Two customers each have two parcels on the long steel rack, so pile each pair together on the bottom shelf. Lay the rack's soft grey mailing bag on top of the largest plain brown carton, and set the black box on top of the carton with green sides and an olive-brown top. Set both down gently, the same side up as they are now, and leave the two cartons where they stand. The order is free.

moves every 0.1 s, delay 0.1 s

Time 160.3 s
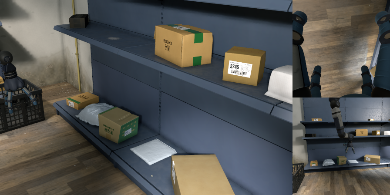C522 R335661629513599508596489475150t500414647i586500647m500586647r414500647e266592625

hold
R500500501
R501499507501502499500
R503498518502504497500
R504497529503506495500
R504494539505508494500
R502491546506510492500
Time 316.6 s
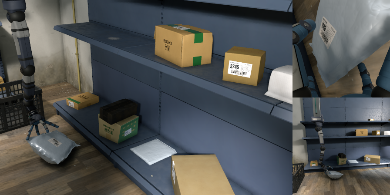C522 R325763728549575456444566550124t500430647i614500629m500570647r385500629e306651744

R501499499
Rm499498500
hold
hold
Rm500498500
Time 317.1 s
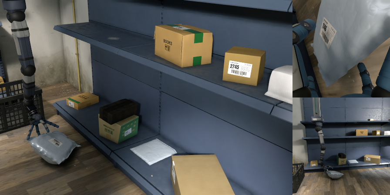C522 R325762727550574455444567550124t500430647i614500629m500570647r385500629e307651744

Rt500499500m500499500
R502499498t500496500m500503500
R505497495t500492500m500507500
R507496493501500500500t500490500m500512500
R508496493t500491500m500514500
R508496494t500492500m500511499
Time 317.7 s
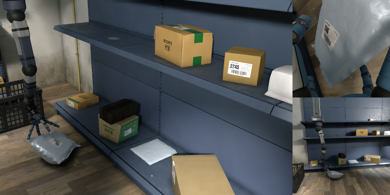C522 R327761726550575456444566550147t500420647i614500629m500583646r385500629e310650741

R506496494m501505500
R506497494500500501500
R508497494m500496502
R508497493m500493503
R507497493m500492504
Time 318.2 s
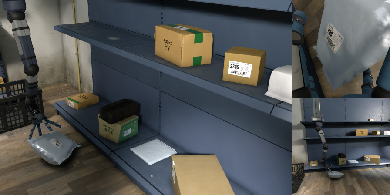C522 R330759723549576456444565550150t500414647i614500629m500593644r385500629e315648736

R507497494501500500500m500493503
R507497494m499493503
R508497493m499493502
R507497494m499494502
R507497494m500495501
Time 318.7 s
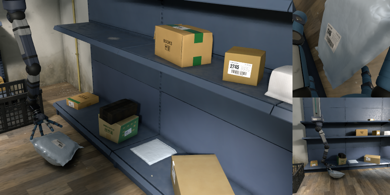C522 R334758720548576457443565551150t500414647i614500629m500586647r385500629e320647733

R507498493
R507498493
R508497494500500500500
R507497494
R507497493
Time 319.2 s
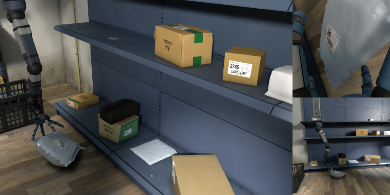C522 R338756716548576457443565551150t500414647i614500629m500585647r385500629e323645730

R506498495500500500500m499498501
R503499498
Rm499499500
hold
hold
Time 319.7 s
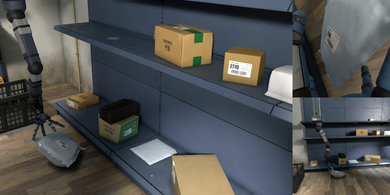C522 R339756715548577457443564551150t500414647i614500629m500586647r385500629e324644729

hold
R500500500
R499500501 B500499500
R499500503 B500497500
R499500503m500498501 B499496500
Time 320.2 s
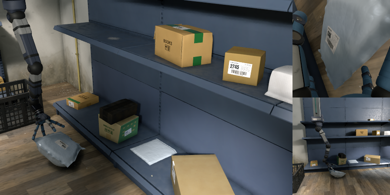C522 R339756715548577457443564551150t500414647i614500629m500586646r385500629e324644729

R499500503 B499495500
R498500505 B499494500
R498500507 B499493500
R498500507 B499492500
R497500507m500497502 B499492500
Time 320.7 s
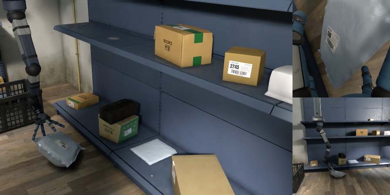C522 R339756715548577457443564551150t500414647i614500629m500586646r385500629e322644725

R497500509 B499491500
R496500510 B499490500
R496500510 B498488500
R496500511 B498487500
R495500511 B498487500
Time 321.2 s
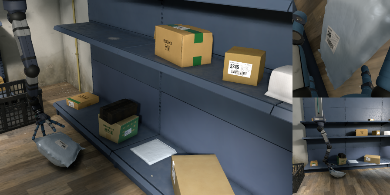C522 R339756715548577457443564551150t500414647i614500629m500586647r385500629e321646721

R495500512 B498487500
R494500514 B498486500
R494500513m499497500 B499485500
R494500513 B498485500
R495500514 B498485500
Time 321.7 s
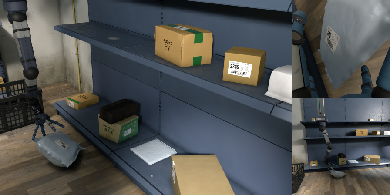C522 R339756715548577457443564551150t500414647i614500629m500585647r385500629e321648717

R493500514m500499500 B498484500
R493500515 B498484500
R494500515 B498484500
R493500515m500499501 B498483500
R492500515 B497483500
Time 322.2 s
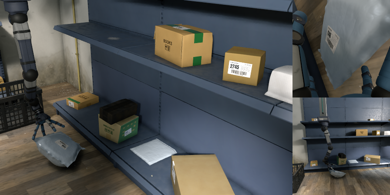C522 R339756716548577457443564551150t500414647i614500629m500585646r385500629e321650714

R493500514 B497483500
R493500515 B498483500
R493500516 B498483500
R494500515 B498484500
R493500514 B498484500
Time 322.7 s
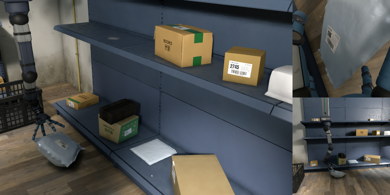C522 R339756716548577457443564551150t500414647i614500629m500586647r385500629e320651711

R493500514 B498484500
R493500514 B498485500
R494500513 B498486500
R494500513 B498486500
R494500513 B498486500
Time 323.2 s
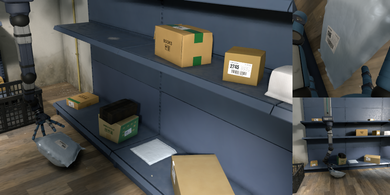C522 R339756716548577457443564551150t500414647i614500629m500586647r385500629e319652711

R495500511 B498486500
R495500511 B498487500
R495500510 B499489500
R495500510 B499490500
R496500510m499497501 B499490500
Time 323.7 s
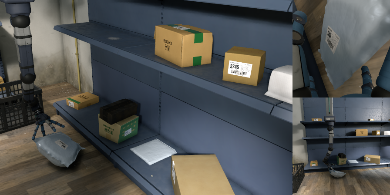C522 R339756715548576457443564551150t500414647i614500629m500586647r385500629e318652710

R496500508 B498490500
R497500506 B498491500
R497500506 B499493500
R497499506 B500494500
R498499506 B500495500
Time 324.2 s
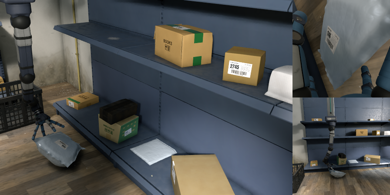C522 R339756715548577457443564551150t500414647i614500629m500586647r385500629e317652711

R499500503 B499496500
R499500501 B499497500
R499500502m500499501
B500499500
hold
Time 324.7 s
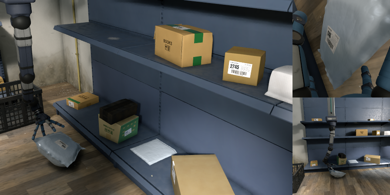C522 R339756715548576457443564551150t500414647i614500629m500586647r385500629e317652711

hold
R500500499m501497500
hold
R501500500
R505499499500499502500
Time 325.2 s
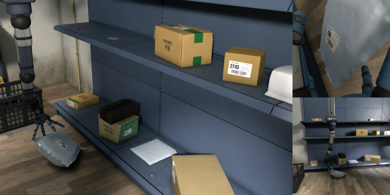C522 R339756716548576457443564551150t500414647i614500629m501585646r385500629e316652711

R508497498500498504500
R510496497500498505500m499499501
R510496497500498505500
R509497498501497505500
R509497498501497504500
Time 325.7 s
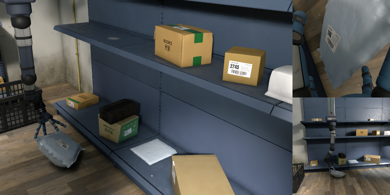C522 R343754715543580459436559549150t500414647i614500629m500587646r385500629e321652704

R510497498500498504500
R509497499500498505500m500497501
R509497499500498505500
R510497498500497504500
R510497498500497504500m500497502
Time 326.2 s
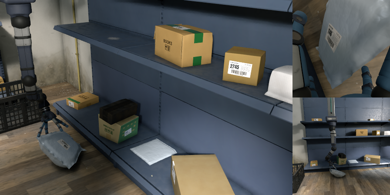C522 R347753714536585461428552547150t500414647i614500629m500587646r385500629e324652698

R510498498500498504500
R510498499501498504500
R510497499501497504500m499495502
R510497498500497505500m499495501
R509498498500498504500
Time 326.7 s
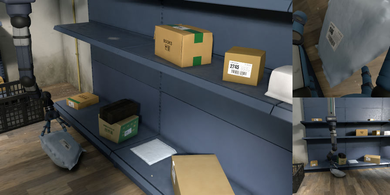C522 R352751714530588463422545543150t500414647i614500629m500587647r385500629e323652694

Rm500496501
R502500500
hold
hold
Rm501498501
R503499500499498500500
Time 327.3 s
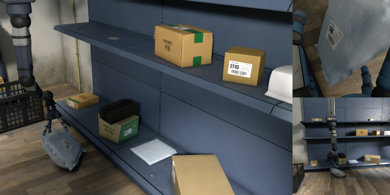C522 R354751714528589464420542542150t500414647i614500629m500585647r385500629e322652693

R506496502497496500500
R508495503496494500500
R509495503495493500500
R509495502495493500500
R508494503495494499500
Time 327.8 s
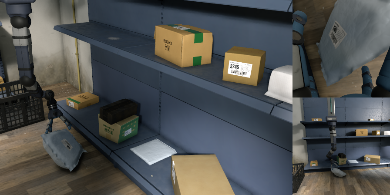C522 R357749715531587461416544532150t500414647i614500629m500587646r385500629e322652697

R508494502495494499500m500496501
R508495502496494499500
R509495500496495498500
R509494500497496497500m500497501
R508494500498497497500
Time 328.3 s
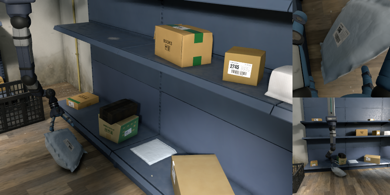C522 R361745716537583459414547519150t500414647i614500629m500586646r385500629e322652702

R508494498499498497500
R508494497499498497500
R509493497498497496500
R507495499
hold
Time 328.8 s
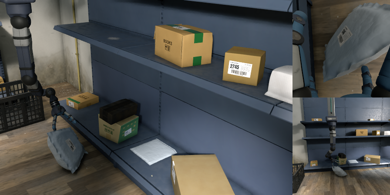C522 R366742716543580459416552514150t500414647i614500629m500586646r385500629e322652703

hold
R501500499m500498502
hold
R501501499500500500500t500504500m500495501
R501502499501500502500t500507500m500490500
R501503498501501503500t500510500m500488500
R501503497501501503500t500510500m500489500
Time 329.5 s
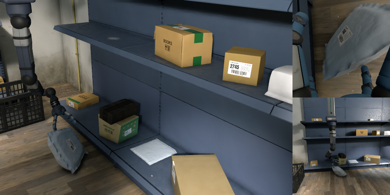C522 R366742716542581459415551515149t500418647i614500629m500583647r385500629e322652703

R501503498501501503500t500509499m501488500
R501504498501501503500t500506499m501488500
R501503499501501504500t500505499m501487500
R501503499502501504500t500505500m500487500
R501503499502501503500t500506500m500487500
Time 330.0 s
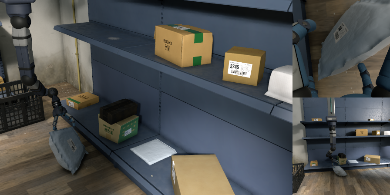C522 R366744715535585460412544518121t500431646i614500629m500568646r385500629e322652701

R501503498501501503500t500507501m500486501
R500503498501501504500t500508500m500487501
R500503499501501503500t500507500m500489501
R501503499501501503500t500507500m500495500
R501503499502501504500t500507500m500495500
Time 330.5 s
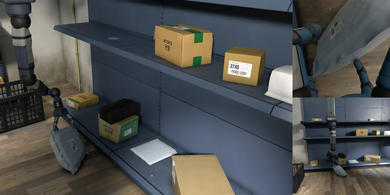C522 R365745715528588461410538521094t500442647i614500629m500552647r385500629e322652700

R501502499502501504500t500507500
R500503498501501503500
R499503498501501503500t500504500
R500502499501501503500t500508499i498500502m500487498r502500502
R501502499501501504500t500501500i500501500m500498500r500501500
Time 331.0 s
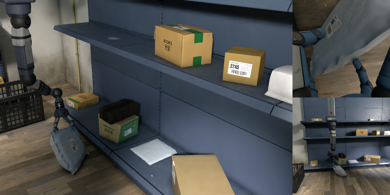C522 R365747714520591463408530524082t500451647i614500629m500550647r385500629e321652700

R501503499502501504500t500506499i499500501m500491499r501500501
R500502499502502503500t500498501i501500499m500503501r499500499
R499502498501502503500
R499502499501501504500m501503500
R500502500501501504500t500499500
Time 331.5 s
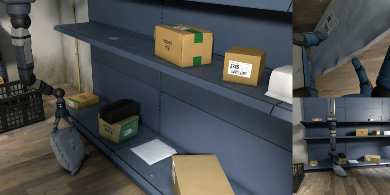C522 R364748714513593465407523527077t500454647i614500629m499548647r385500629e321652700

R500502499501501503500
R500502499501501503500m501498500
R499502499502501504500m500497500
R500502500502501504500m500496500
R500501499501501503500
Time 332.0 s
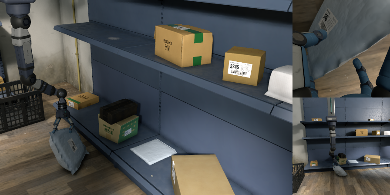C522 R364749714505595468406515530080t500453647i615500629m500550647r385500629e322652701

Rm501496500
Rm501496500
hold
hold
Rm500497500
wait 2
R501501499
Rm501497499
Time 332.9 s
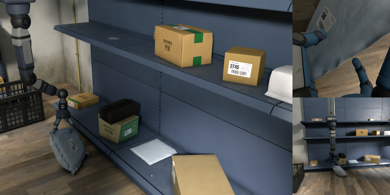C522 R363750714502595469406512531078t500453647i615500629m500547647r385500629e322652701

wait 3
Rm500497500
Rt500502500
Rt500518501
Rt500511505
Rt500512504
Rt500516500
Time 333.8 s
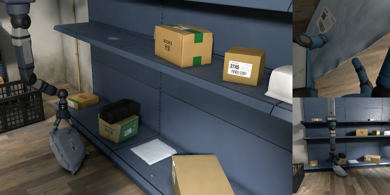C522 R363750714502595469406512531065t500465649i615500629m500547647r385500628e322652702

Rt500521497
Rt500519496
Rt500511497
hold
hold
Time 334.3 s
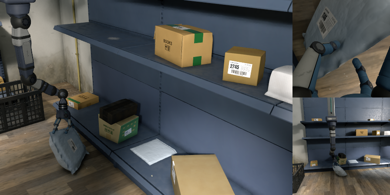C522 R363750714502595469406512531046t500486648i615500629m500549647r385500628e322652702

hold
hold
Rt500514493
Rt500515492
Rt500513493
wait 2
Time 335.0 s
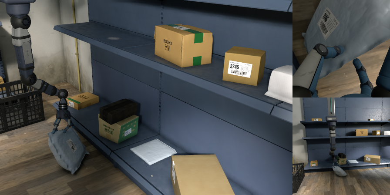C522 R363750714502595469406512531035t500499642i615500629m500551647r385500628e322652702

R501500499
hold
hold
hold
hold
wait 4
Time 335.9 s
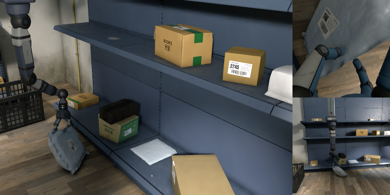C522 R363750714502595469406512531033t500501641i615500629m500550647r385500628e322652702

hold
hold
hold
hold
hold
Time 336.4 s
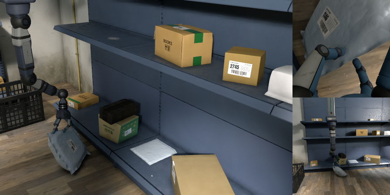C522 R363750714502595469406512531032t500501641i615500629m500549647r385500628e322652702

hold
hold
hold
Rt500487506
Rt500486501
Rt500484503
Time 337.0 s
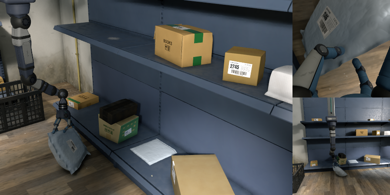C522 R363750714502595469406512531036t500495644i615500629m500548647r385500628e322652702

Rt500482503
Rt500478505
Rt500478503
Rt500478501
Rt500478500
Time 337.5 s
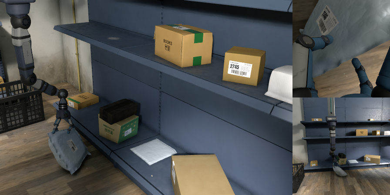C522 R363750714502595469406512531066t500465648i615500629m500547647r385500628e322652702

Rt500480499
hold
hold
hold
R501497499498500495500
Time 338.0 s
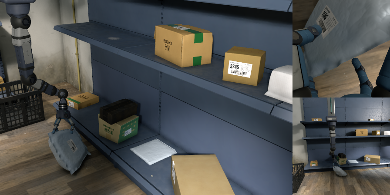C522 R363750714502595469406512531089t500442647i615500629m500547647r385500628e322652702

R502495499495500491500
R501494499494500490500
R501494499495500489500
R502495499495500489500
R501495498494500490500
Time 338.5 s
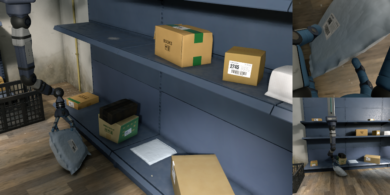C522 R364747714518590461409531529089t500442647i615500629m500546647r385500628e322652701

R501495499495501490500
R501495499496502489500
R500496497498503489500
R500496497499503489500
R500496496499503489500
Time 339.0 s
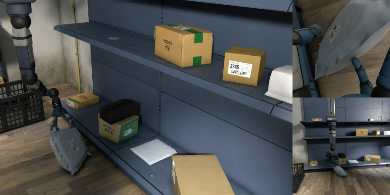C522 R365744713534583455419550530088t500442647i615500629m500546646r385500628e323652704

R500496497499504489500
R500496497499504489500
R500496497500504489500
R500497496502504491500
R500498495503505493500
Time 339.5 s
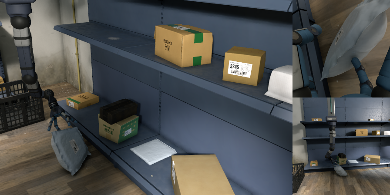C522 R365741712547574452433565536087t500442647i615500629m500545646r385500628e322652707

R500499494505507494500
R500499494507507494500
R500499494507507494500
R500499493507507494500
R500500494507507495500
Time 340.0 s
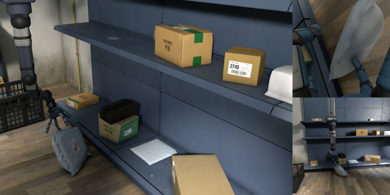C522 R364740709549574454446567551087t500442647i615500629m500545646r385500628e322652702

R500500495507507495500
R501500494508506496500
R501501494509505497500
R501501493510505497500
R501501494510505497500
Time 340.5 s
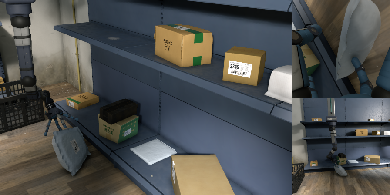C522 R364740706550577461458561567087t500442647i615500629m500545646r385500628e324652694

R501502494510505498500
R501503494510504498500
R501502494510504498500
R501502494509505498500
R501502496506503499500
